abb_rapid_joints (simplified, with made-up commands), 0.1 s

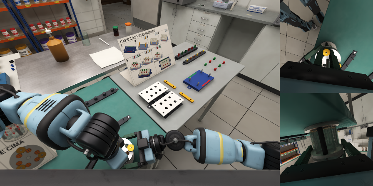R joints 53 35 -83 113 -72 23 -67, 272 72 61, -14 96 -25, -99 -14 0, 93. L joints 88 29 -93 140 -107 93 69, 236 86 100, 0 -1 -100, 66 75 0, 21. Torso joints 497. Base. Head 0 47. Camera 121 0 561, 68 0 -73, 0 -100 0
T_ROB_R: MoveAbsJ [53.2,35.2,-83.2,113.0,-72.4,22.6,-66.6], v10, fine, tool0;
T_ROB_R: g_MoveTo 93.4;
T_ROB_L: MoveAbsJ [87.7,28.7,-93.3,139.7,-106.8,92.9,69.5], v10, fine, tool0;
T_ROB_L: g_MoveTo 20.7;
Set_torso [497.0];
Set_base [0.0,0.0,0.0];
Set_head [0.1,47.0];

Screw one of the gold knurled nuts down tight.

T_ROB_R: MoveAbsJ [53.3,35.2,-83.3,113.1,-72.6,22.4,-66.4], v10, fine, tool0;
T_ROB_R: g_MoveTo 83.7;
T_ROB_L: MoveAbsJ [90.3,28.6,-95.6,139.8,-106.1,90.4,43.0], v150, fine, tool0;
T_ROB_L: g_MoveTo 0.0;
